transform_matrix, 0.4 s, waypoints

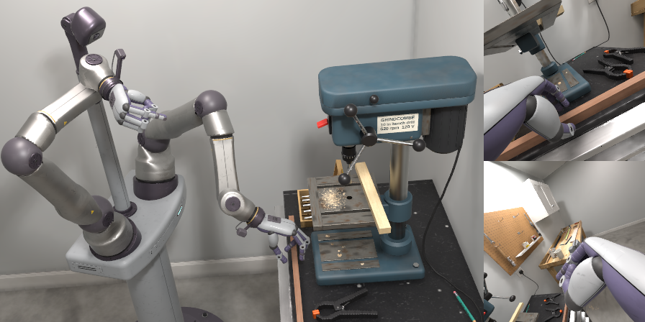R 306 -209 572, 88 13 -45, 17 -98 5, 0, tips 24 49 88, 22 51 137, 5 36 99, -11 31 89. L 579 -92 42, 26 -11 -96, -93 -29 -22, 37, tips 17 -29 137, 25 -82 138, 6 -83 138, -11 -41 119. Camera 991 -1386 1330, -31 76 -56, 95 31 -11
right matrix: 0.441 0.167 0.882 0.306 0.123 -0.985 0.125 -0.209 0.889 0.053 -0.454 0.572; gripper: 0.000; thumb: 0.024 0.049 0.088; index: 0.022 0.051 0.137; middle: 0.005 0.036 0.099; ring: -0.011 0.031 0.089
left matrix: 0.256 -0.932 0.257 0.579 -0.950 -0.292 -0.112 -0.092 0.179 -0.215 -0.960 0.042; gripper: 0.037; thumb: 0.017 -0.029 0.137; index: 0.025 -0.082 0.138; middle: 0.006 -0.083 0.138; ring: -0.011 -0.041 0.119

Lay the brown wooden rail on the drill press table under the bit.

right matrix: 0.441 0.167 0.882 0.307 0.123 -0.984 0.125 -0.209 0.889 0.053 -0.455 0.572; thumb: 0.023 0.048 0.088; index: 0.023 0.051 0.137; ring: -0.011 0.031 0.088
left matrix: 0.255 -0.932 0.258 0.584 -0.950 -0.291 -0.114 -0.095 0.182 -0.216 -0.959 0.024; index: 0.026 -0.081 0.138; middle: 0.005 -0.082 0.138; ring: -0.011 -0.042 0.120
